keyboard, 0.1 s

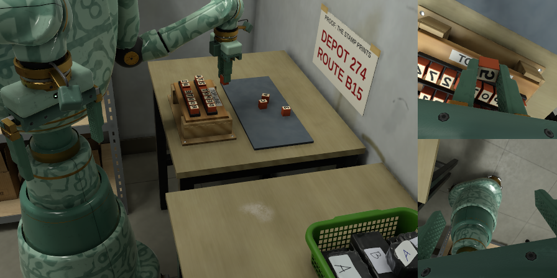R -206 405 517, 0 100 0, -66 0 -75, 110. L 58 635 1184, 1 100 0, 45 0 -90, 23. Base. Camera 760, 1 59 81, 100 -2 0

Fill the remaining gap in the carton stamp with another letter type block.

L> a16 w7 e11 x23
